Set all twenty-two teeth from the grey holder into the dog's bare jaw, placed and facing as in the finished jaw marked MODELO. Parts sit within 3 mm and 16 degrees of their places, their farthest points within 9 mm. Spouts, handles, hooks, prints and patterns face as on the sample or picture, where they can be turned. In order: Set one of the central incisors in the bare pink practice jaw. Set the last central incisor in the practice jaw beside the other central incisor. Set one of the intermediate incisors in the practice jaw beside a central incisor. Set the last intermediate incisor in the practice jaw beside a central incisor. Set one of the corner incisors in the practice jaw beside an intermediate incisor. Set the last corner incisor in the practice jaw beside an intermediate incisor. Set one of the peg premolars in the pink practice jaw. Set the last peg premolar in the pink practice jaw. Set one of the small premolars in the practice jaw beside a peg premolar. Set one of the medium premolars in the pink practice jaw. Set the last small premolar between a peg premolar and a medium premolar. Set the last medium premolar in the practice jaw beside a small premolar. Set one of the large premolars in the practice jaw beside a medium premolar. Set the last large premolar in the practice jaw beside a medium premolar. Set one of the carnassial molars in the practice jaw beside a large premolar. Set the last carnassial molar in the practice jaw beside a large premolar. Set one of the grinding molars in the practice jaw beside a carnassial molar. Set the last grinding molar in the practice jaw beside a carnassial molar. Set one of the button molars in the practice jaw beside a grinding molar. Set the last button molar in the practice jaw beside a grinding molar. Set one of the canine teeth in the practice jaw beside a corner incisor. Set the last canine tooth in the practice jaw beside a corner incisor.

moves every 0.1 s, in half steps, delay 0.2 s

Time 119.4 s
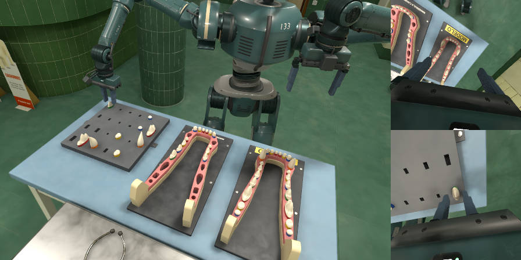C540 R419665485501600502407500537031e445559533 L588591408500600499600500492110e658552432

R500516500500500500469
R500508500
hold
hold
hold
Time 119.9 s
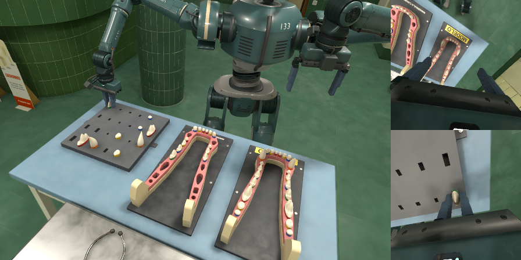C540 R418669485501600502407500537017e444561531 L588591408500600499600500492110e658552432

hold
R500496500
R500484500
R501470498500498500500e510490516
R508456494500492500500e513488522
R520448483500482500500
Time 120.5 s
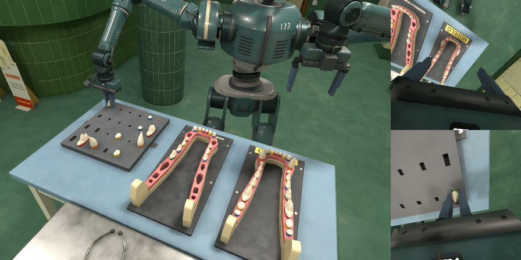C540 R418665485500600502407500536015e445559533 L588591408500600499600500492110e658552432

R541452462500460500500
R566460441501440498500
R579468428501426498500
R583476427498422499500
R583482427498420499500
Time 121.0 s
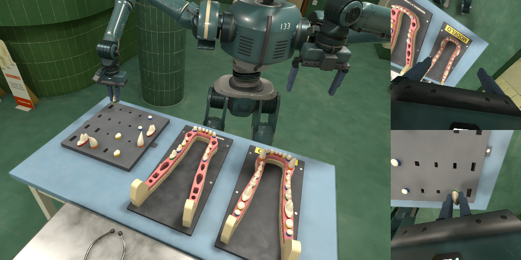C540 R431653473500600502400500495015e445557534 L588591408500600499600500492110e658552432

R586482424500420500500e473544461
R584484422501420498500e470558452
R584486422500420497500
R583490424498420499500
R582492425500422500500
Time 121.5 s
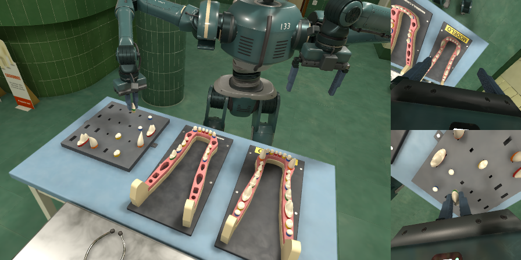C540 R453649453500600502430501428015e439570522 L588591408500600499600500492110e658552432

R584492425500420500500
R584494425500420500500
R584494425500420500500
R583496424498422499500
R584498422498420499500
